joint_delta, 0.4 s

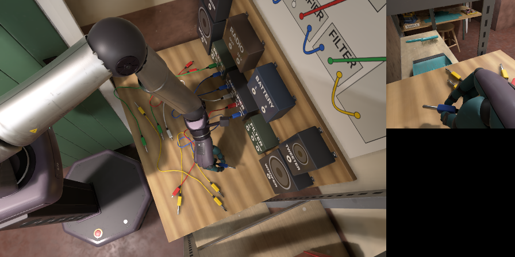R joints -9 75 -9 83 117 -50 23, 578 -158 58, 50 -40 -77, -63 -78 0, 1, tips 14 36 124, 16 58 126, 7 45 63, -10 43 56, -22 42 51. Torso joints 840. Base. Camera 404 -233 892, 15 27 -95, 92 -38 4

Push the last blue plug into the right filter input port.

R486380489584497500459499t501510497i501489497m500500500r500500500l501499501 T499 B500500500
